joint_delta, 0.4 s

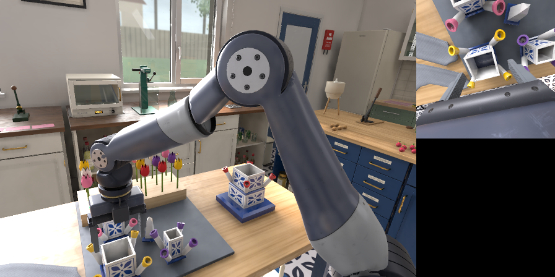R joints -31 41 78 0 61 37, 486 257 119, 0 0 -100, -10 -99 0, 94. Torso joints 584. Base. Camera -6 386 553, 75 -57 -34, -59 -80 5

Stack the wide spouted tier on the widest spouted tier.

R499504499503495499500 B500500500
